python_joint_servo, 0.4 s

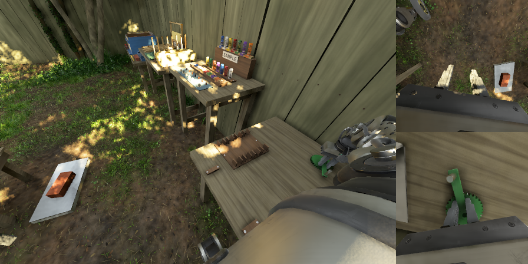R joints 30 74 -117 19 -6 57 -20, 135 -752 27, 0 0 -100, 87 50 0, 17. L joints 72 70 -93 88 -96 70 -16, 425 422 117, -1 0 -100, 59 81 0, 40. Torso joints 393. Base. Head -28 44. Camera 113 -39 590, 64 -34 -69, -47 -88 0
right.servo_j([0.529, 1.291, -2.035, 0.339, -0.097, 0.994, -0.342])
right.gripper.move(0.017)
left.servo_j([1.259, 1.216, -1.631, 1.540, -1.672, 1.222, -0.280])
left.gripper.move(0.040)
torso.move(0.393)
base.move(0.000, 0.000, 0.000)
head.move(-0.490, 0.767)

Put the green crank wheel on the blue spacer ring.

right.servo_j([0.944, 1.567, -2.050, 0.789, -0.616, 0.890, -0.172])
right.gripper.move(0.000)
